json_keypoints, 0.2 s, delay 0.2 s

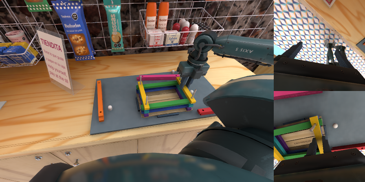R 310 -457 95, 3 4 -100, -41 -91 -5, 19. L 420 419 337, 0 0 -100, 0 -100 0, 110. Base. Head -34 46. Camera 97 -45 474, 58 -39 -71, -56 -83 0
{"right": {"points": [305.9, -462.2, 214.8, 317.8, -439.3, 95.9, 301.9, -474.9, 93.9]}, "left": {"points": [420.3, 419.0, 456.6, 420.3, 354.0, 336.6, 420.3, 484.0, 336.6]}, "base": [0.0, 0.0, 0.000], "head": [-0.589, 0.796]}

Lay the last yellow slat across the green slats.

{"right": {"points": [305.9, -462.3, 215.3, 320.9, -432.5, 96.9, 298.9, -481.7, 94.0]}, "left": {"points": [420.2, 418.9, 456.7, 420.3, 353.9, 336.7, 420.3, 483.9, 336.7]}, "base": [0.0, -0.1, 0.000]}
